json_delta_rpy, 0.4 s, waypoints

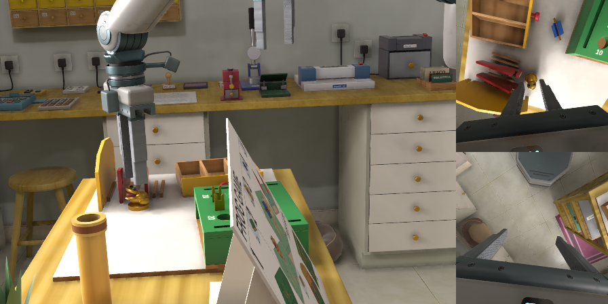R 600 -36 249, 0 0 -100, 0 100 0, 128. L 521 599 73, 0 -1 -100, -90 43 0, 40. Base. Camera -270 1406 406, 56 -78 -26, -82 -57 -4

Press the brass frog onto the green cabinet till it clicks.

{"right": {"position": {"x": -0.1, "y": 0.0, "z": 0.0}, "rotation": {"roll": 0.1, "pitch": -0.1, "yaw": 0.0}}, "left": {"position": {"x": 1.6, "y": -0.3, "z": -8.1}, "rotation": {"roll": 0.4, "pitch": -0.4, "yaw": 0.0}}}
